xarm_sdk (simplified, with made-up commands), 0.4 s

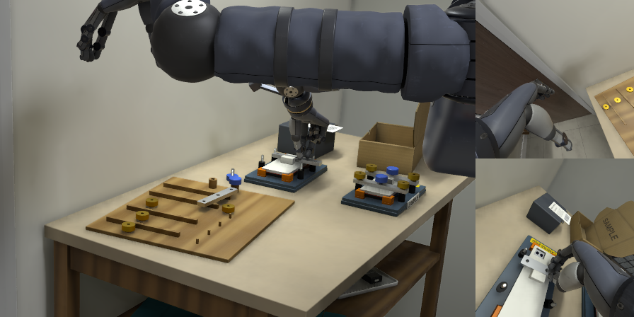R 445 -620 57, -1 -2 -100, -25 -97 3, 4, tips 14 38 123, 22 55 124, 6 60 125, -10 43 56, -22 42 51. L 611 -4 358, 0 0 -100, -100 0 0, 96, tips 15 12 123, 21 -106 124, 4 -106 125, -13 -107 122, -28 -104 102. Base. Camera 72 1142 578, 28 -92 -29, -95 -30 6
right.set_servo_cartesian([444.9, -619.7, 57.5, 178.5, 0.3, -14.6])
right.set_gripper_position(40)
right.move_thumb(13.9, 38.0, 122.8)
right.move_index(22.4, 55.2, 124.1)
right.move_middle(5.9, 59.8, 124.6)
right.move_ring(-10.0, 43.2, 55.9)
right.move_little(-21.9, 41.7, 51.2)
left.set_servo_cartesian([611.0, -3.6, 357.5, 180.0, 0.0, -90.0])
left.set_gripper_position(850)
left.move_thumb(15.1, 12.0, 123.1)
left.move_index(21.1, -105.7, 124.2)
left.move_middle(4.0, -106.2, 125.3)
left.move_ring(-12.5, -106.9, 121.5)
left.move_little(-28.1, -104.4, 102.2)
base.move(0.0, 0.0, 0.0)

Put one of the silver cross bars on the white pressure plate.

right.set_servo_cartesian([444.3, -620.6, 67.9, 178.0, -0.2, -14.6])
right.set_gripper_position(0)
right.move_thumb(17.6, 56.8, 114.8)
right.move_index(21.1, 47.0, 120.9)
right.move_middle(5.4, 49.7, 120.1)
right.move_ring(-10.1, 43.5, 55.7)
right.move_little(-21.4, 41.3, 51.6)
left.set_servo_cartesian([610.9, -3.4, 357.5, 180.0, 0.0, -90.0])
